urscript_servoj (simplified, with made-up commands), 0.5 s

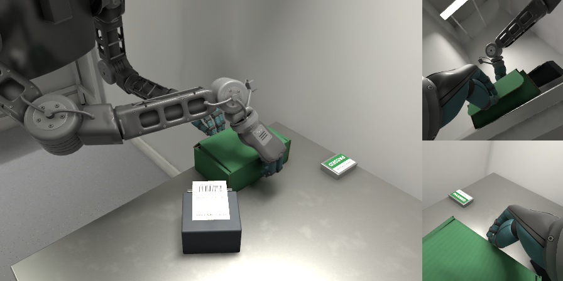R joints 66 6 -66 61 38 -69 69, 691 40 61, -5 28 -96, 97 -20 -11, 0, tips 14 45 122, 22 53 126, 4 51 125, -12 51 122. L joints -19 11 -14 115 -27 9 34, 501 106 50, 84 -34 -43, -40 16 -90, 1, tips 16 -41 122, 21 -56 124, 4 -59 124, -12 -57 122. Torso joints 334. Camera 882 -613 630, -38 70 -60, 88 48 0
right: servoj([1.1541, 0.0999, -1.1484, 1.0567, 0.6605, -1.2038, 1.1968])
right: rq_move(255)
right: set_thumb([0.014, 0.045, 0.122])
right: set_index([0.022, 0.053, 0.126])
right: set_middle([0.004, 0.051, 0.125])
right: set_ring([-0.012, 0.051, 0.122])
left: servoj([-0.3285, 0.1966, -0.2399, 2.0068, -0.4695, 0.1630, 0.5884])
left: rq_move(251)
left: set_thumb([0.016, -0.041, 0.122])
left: set_index([0.021, -0.056, 0.124])
left: set_middle([0.004, -0.059, 0.124])
left: set_ring([-0.012, -0.057, 0.122])
set_torso([0.334])

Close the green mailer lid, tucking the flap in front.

right: servoj([1.1517, 0.1004, -1.1504, 1.0625, 0.6583, -1.2043, 1.2012])
right: set_thumb([0.014, 0.044, 0.122])
right: set_index([0.022, 0.049, 0.125])
right: set_middle([0.004, 0.050, 0.124])
left: servoj([-0.1749, 0.2956, -0.3279, 2.0710, -0.4213, -0.0685, 0.6444])
left: rq_move(255)
left: set_thumb([0.017, -0.049, 0.119])
left: set_index([0.021, -0.051, 0.122])
left: set_middle([0.004, -0.057, 0.123])
left: set_ring([-0.012, -0.056, 0.122])
